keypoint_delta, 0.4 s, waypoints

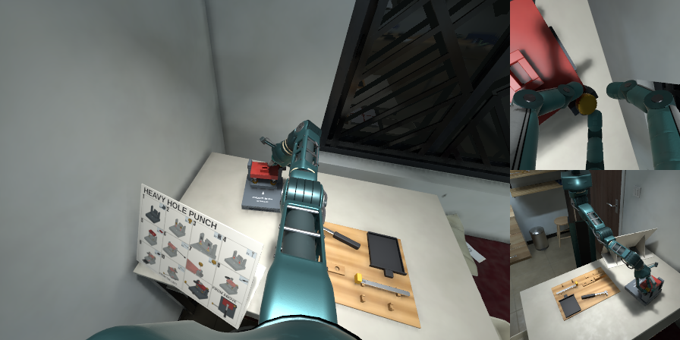R 111 587 634, 2 83 56, 88 -28 37, 33, tips 0 -25 153, 21 12 152, -22 13 153. Base. Head 34 46. Camera 742, 0 71 70, 100 0 0

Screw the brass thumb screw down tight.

R498501499514496505495502494t500507500i496498500m506497500 B500500500
